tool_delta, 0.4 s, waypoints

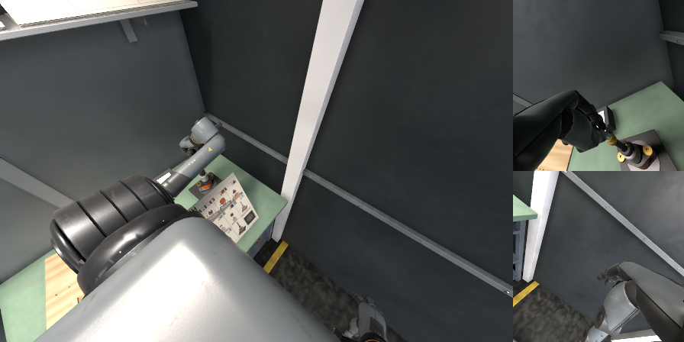R 306 710 -22, -1 100 1, 64 0 76, 96, tips 17 -13 122, 29 106 123, 6 107 125, -18 107 121. L -279 570 548, -5 100 2, 91 5 -41, 0, tips 18 -39 123, 24 -53 124, 6 -57 125, -14 -42 57. Base. Head 40 52. Camera 1654, 0 78 62, 100 0 0

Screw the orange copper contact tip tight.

R500500500499500500500t500500500i500500500m500500500r500500500 L500501499499503550500t501484494i500505498m500510495r500500500 B500500500
